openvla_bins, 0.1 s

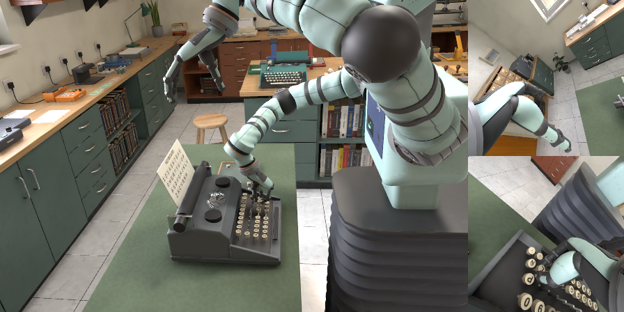R 85 143 1190, -15 85 51, 94 27 -18, 4, tips 13 27 104, 13 50 105, 5 36 61. L -69 -121 684, 7 89 46, 92 -24 32, 81, tips 13 10 103, 18 -89 104, 3 -90 105. Base. Camera 746, -7 -89 -46

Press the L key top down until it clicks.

128 128 128 128 122 125 1 128 128 128 128 128 128 128 128 127 128 128 128 128 128 128 255 128 128 128 128 128 128 128 128 128 128 128 128
